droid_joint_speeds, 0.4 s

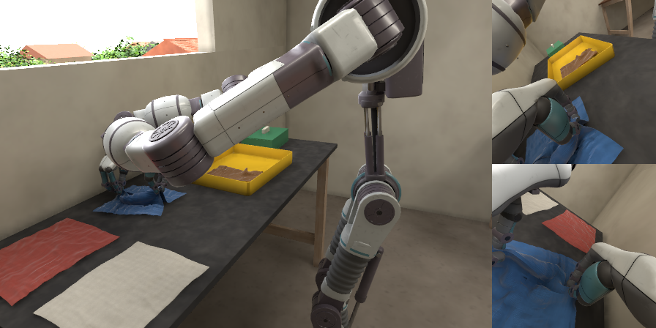R joints 68 1 -53 30 80 -63 -68, 838 65 48, -1 0 -100, 19 98 0, 0, tips 20 48 152, 31 62 154, 7 57 152. L joints 62 32 -69 77 97 -69 -71, 663 62 69, 0 -1 -100, 23 97 -1, 0, tips 23 -45 151, 29 -65 153, 7 -58 153. Torso joints 569. Base. Camera 22 1040 565, 28 -90 -35, -96 -29 -3

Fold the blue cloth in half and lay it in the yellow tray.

[-0.02, 0.07, -0.01, 0.17, -0.02, -0.04, 0.11, 1.00, 0.000, 0.000, 0.000, 0.000, 0.000, 0.000, 0.000, 0.000, 0.000, 0.01, 0.03, 0.01, 0.06, 0.00, -0.02, 0.04, 1.00, 0.000, 0.000, 0.000, 0.000, 0.000, 0.000, 0.000, 0.000, 0.000, 0.000, 0.000, 0.000, 0.000]
